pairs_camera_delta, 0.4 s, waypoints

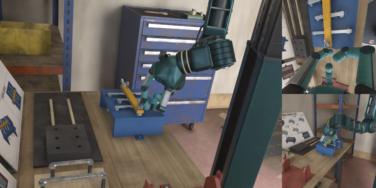R 14 31 790, -52 73 45, 81 59 -2, 13, tips 0 5 149, 17 10 112, -17 10 113. Base. Camera 442, 13 -91 -40

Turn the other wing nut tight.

position x=-24 y=-3 z=-1 rotation rx=-0.6 ry=+0.5 rz=-0.4 grip=-2 thumb thumb_x=+0 thumb_y=-4 thumb_z=+3 index index_x=+0 index_y=+0 index_z=+0 middle middle_x=+0 middle_y=+0 middle_z=+0 | base forward=+0 left=+0 turn_left=+0.0
